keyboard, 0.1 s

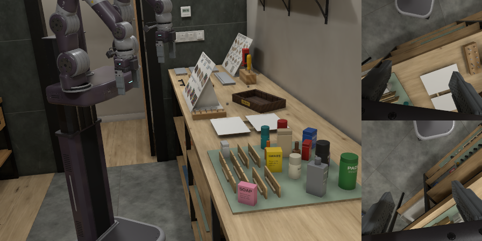R -231 390 1482, 0 100 0, 45 0 89, 94. L -84 325 1727, 0 100 0, 45 0 89, 94. Base. Camera 705, -2 34 94, 100 7 0

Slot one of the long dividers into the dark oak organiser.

B 6 8 -3.4
